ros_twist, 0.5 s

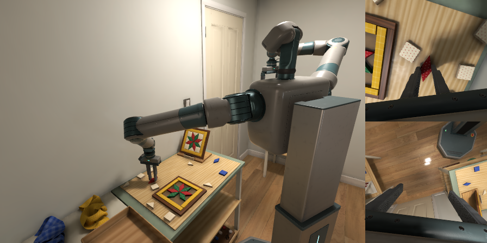R 489 -409 532, 0 0 -100, 0 100 0, 128. L 543 518 37, 0 0 -100, 66 75 0, 30. Base. Camera -470 687 763, 88 -36 -32, -39 -92 -6

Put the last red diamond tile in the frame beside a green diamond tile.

right_twist: {linear: {x: -0.001, y: 0.000, z: 0.000}, angular: {x: 0.00, y: 0.00, z: 0.00}}
right_gripper: {position: 0.128}
left_twist: {linear: {x: -0.168, y: -0.065, z: 0.069}, angular: {x: 0.00, y: 0.01, z: 0.28}}
left_gripper: {position: 0.000}
cmd_vel: {linear: {x: 0.000, y: 0.000}, angular: {z: 0.000}}
